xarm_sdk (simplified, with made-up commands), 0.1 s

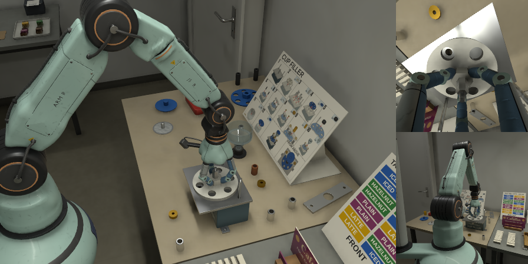R 438 -152 925, 0 0 -100, 99 13 0, 27, tips 0 -21 145, 19 10 145, -19 11 145. Base. Camera -90 -744 1727, 49 61 -62, 78 -63 -2
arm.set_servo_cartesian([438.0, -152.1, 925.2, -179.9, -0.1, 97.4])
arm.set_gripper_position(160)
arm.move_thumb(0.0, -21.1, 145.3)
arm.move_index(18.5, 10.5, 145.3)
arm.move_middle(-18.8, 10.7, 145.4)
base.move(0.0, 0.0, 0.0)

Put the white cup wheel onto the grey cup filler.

arm.set_servo_cartesian([438.1, -152.3, 924.3, -179.9, -0.1, 97.4])
arm.set_gripper_position(188)
arm.move_thumb(0.0, -24.6, 145.6)
arm.move_index(21.4, 12.2, 145.4)
arm.move_middle(-21.6, 12.4, 145.6)
base.move(-0.2, 0.0, 0.0)
